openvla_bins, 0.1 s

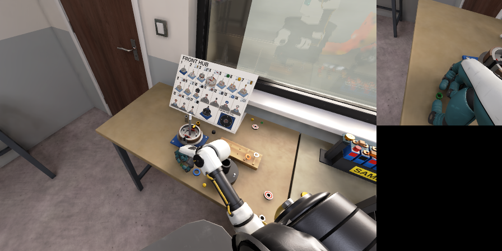R -32 178 730, -31 77 56, -60 -62 51, 9, tips 17 29 106, 18 65 108, 6 43 74, -10 40 66, -22 39 59. Base. Head -27 46. Camera 653, 0 -69 -73

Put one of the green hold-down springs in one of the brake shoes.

128 128 128 128 128 128 12 128 132 128 129 124 128 128 128 128 128 128 128 128 128 128 128 128 128 128 128
